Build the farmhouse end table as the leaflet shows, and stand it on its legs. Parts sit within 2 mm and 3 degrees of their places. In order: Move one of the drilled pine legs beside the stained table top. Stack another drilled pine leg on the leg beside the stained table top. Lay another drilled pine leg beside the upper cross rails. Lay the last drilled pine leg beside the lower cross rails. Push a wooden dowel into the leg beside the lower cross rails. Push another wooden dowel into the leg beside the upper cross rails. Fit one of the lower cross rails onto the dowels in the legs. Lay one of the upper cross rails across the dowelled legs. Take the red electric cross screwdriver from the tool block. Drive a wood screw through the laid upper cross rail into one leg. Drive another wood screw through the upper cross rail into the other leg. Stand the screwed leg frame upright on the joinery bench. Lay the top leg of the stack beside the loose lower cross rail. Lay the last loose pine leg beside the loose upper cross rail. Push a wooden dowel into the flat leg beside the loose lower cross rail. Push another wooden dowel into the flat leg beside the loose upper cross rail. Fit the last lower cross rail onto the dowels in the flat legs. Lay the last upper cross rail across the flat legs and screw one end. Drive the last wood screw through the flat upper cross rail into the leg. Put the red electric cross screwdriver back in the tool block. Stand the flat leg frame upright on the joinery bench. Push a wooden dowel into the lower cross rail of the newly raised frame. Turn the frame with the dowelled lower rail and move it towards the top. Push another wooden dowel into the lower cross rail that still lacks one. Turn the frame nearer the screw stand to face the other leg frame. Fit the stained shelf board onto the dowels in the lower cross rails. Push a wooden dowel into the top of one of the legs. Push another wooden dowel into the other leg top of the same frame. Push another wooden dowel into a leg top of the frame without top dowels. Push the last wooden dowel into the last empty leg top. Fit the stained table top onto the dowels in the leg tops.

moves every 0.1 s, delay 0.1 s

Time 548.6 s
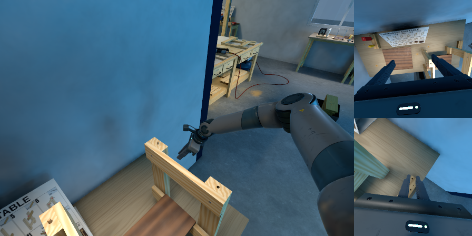C538 R504692402452587514528501596019e588581348 L374555294500600500566500575128e343520222 E482537

R510561515501507500500
R507546510
R506531507501504500500
R503517504
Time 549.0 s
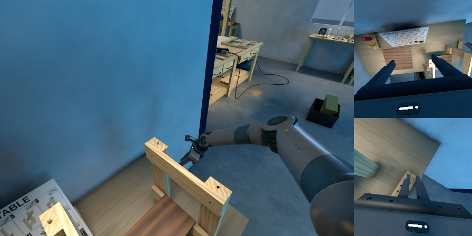C538 R507709406453587516534500594019e583596345 L374555294500600500566500575128e343520222 E482537

hold
hold
hold
hold
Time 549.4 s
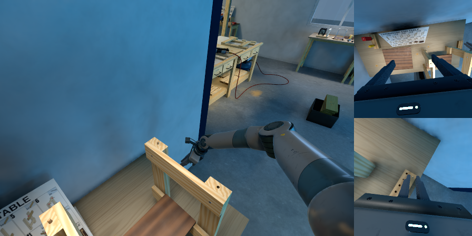C538 R507711407453587517535500594019e582598345 L374555294500600500566500575128e343520222 E482537

R501499499
hold
R499501499
R497503500
R493508501
R489514504
R488519504
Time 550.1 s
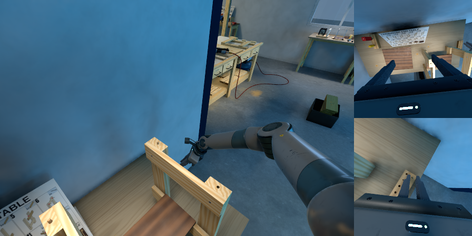C538 R506712408453587517535500594019e579601344 L374555294500600500566500575128e343520222 E482537

R488521504
R492520502
R496516500
R499511500
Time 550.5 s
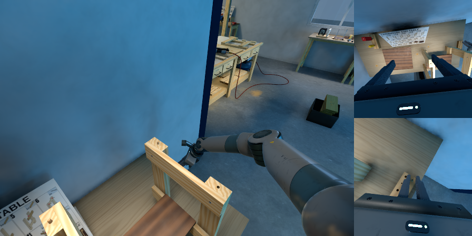C538 R503719409453587517535500594019e572608342 L374555294500600500566500575128e343520222 E482537

hold
R501502499
hold
R501499498500500500481
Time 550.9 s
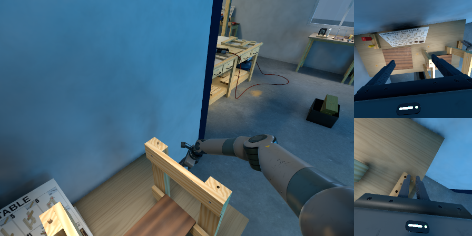C538 R502721409453587517535500594019e571610341 L374555294500600500566500575128e343520222 E482537

hold
hold
hold
hold
hold
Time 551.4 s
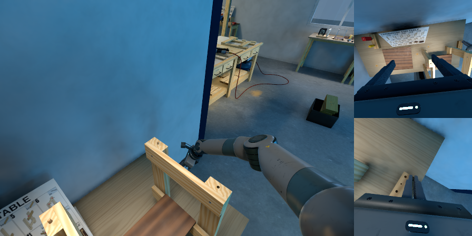C538 R502721409453587517535500594006e571610341 L374555294500600500566500575128e343520222 E482537

hold
hold
R500498499
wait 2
R500493499
R501487499e503488506
R501480499
R501476499
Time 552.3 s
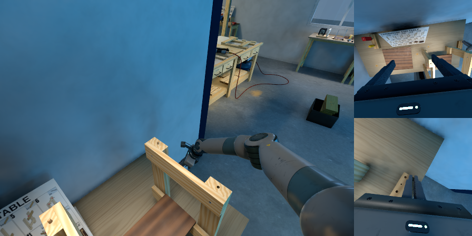C538 R502719409453587518535500594006e572606343 L374555294500600500566500575128e343520222 E482537

R502473497500499500500
R502470494500497500500
R504467488500493500500
R505463481500488500500
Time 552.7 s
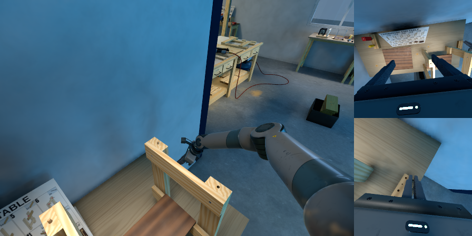C538 R502710408453587517532500595006e578598346 L374555294500600500566500575128e343520222 E482537

R508454472500482500500
R510445463499477500500e537464502
R512436456499472500500e541460499
R513431451499469500500e539459498
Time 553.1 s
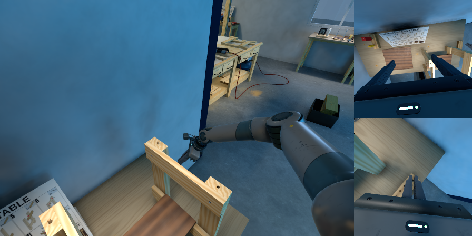C538 R505695399451587507512499599006e589587346 L374555294500600500566500575128e343520222 E482537

R514427449499467500500e538461495
R514426448499467500500e534462494
R515426448499467500500e531462493
R516426448499467500500
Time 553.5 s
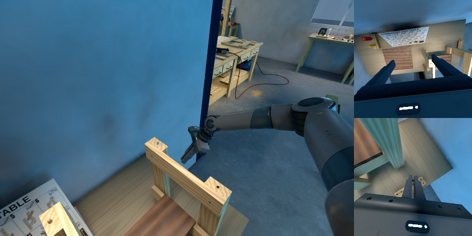C538 R509673384451587490478499598006e601574345 L374555294500600500566500575128e343520222 E482537

R516426449499466500500
R517425449499466500500
R517425449498466500500
R517425449499466500500e512467494 Le500500502
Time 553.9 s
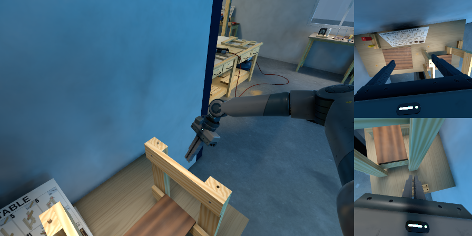C538 R514650369458587474446499584006e609563342 L374555294500600500566500575128e343520222 E482537

R518426449499466500500e509467495
R518427448499465500500e506468496
R520430445499463500500e503471497
R522433442499461499500e500472498
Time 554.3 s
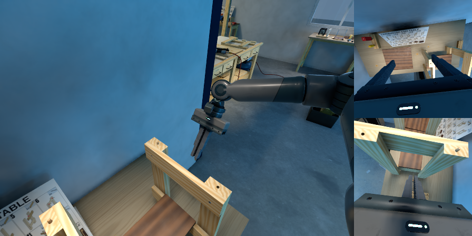C538 R519629353470587461420499560006e613553339 L374555294500600500566500575128e343520222 E482537

R523440439499458499500e498473499
R524448439499458499500
R523459444498460500500
R521469451498465499500
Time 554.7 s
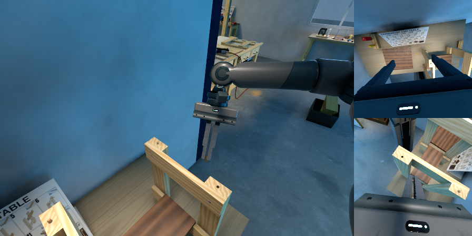C538 R526612335489587452402499521006e613545339 L374555294500600500566500575128e343520222 E482537

R516479463498473500500
R511487474499481500500
R507493485499489500500
R504496492
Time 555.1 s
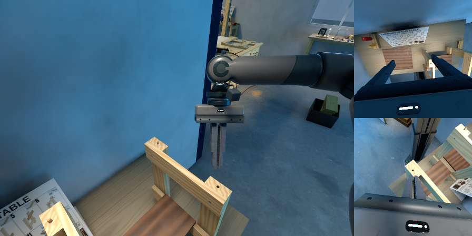C538 R530606326502587450400500496006e612543339 L374555294500600500566500575128e343520222 E482537

hold
hold
hold
R501500494
R501502489
